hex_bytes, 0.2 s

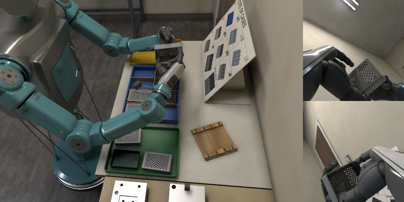R 18 561 682, -11 -1 99, 90 -43 10, 42, tips 16 5 124, 20 89 127, 6 35 75. L 13 557 713, 10 1 -99, 0 100 1, 51, tips 15 -1 124, 15 -92 126, 7 -43 69. Base. Camera 826, -6 76 64, 100 8 0

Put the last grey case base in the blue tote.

7EE7EE7E08177D38077138008008008008008008008008007FD8236AE7C47E37E97638008008008008008008007FA824800800800
